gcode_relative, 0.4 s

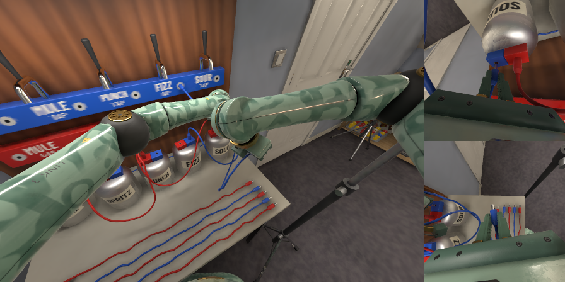R 434 -138 284, 36 -43 -83, -75 -66 1, 14. L 681 -59 213, 60 -12 -79, 19 98 -1, 14. Base. Camera 136 -2 614, 72 -1 -69, -2 -100 0

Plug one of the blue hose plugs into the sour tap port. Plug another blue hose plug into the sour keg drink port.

T1 G91 G1 X0.0 Y0.0 Z0.0 A0.0 B0.0 C0.0 S0.0
T2 G91 G1 X-0.1 Y0.0 Z-10.9 A0.0 B0.0 C0.0 S0.1
